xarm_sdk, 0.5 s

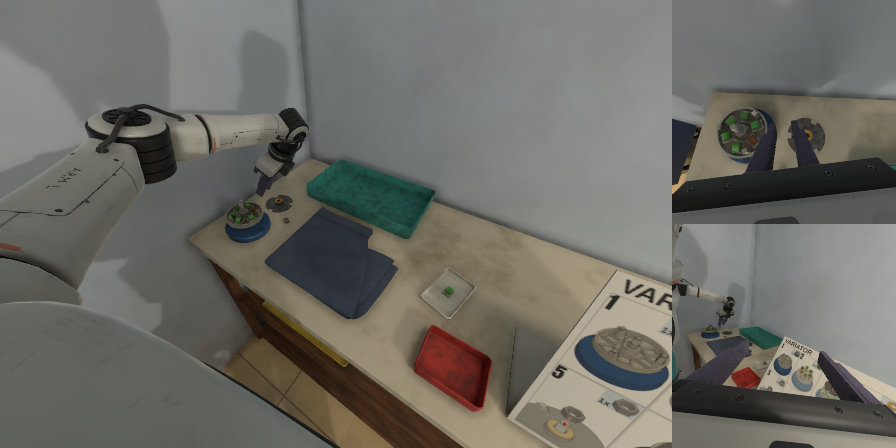R 207 -379 349, 84 53 -13, 53 -85 2, 128. L 591 505 99, 0 54 -84, 100 5 4, 27. Base. Head 26 44. Camera 144 36 529, 65 31 -69, 44 -90 0
right.set_servo_cartesian([207.4, -379.3, 349.2, 172.3, -82.4, 39.9])
right.set_gripper_position(850)
left.set_servo_cartesian([591.0, 505.2, 98.7, 177.4, -32.6, 94.3])
left.set_gripper_position(181)
base.move(0.0, 0.0, 0.0)
head.move(25.9, 44.0)

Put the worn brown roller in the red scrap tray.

left.set_servo_cartesian([520.1, 503.5, 120.0, 180.0, -21.0, 133.5])
left.set_gripper_position(115)
base.move(-0.1, 0.0, 0.0)
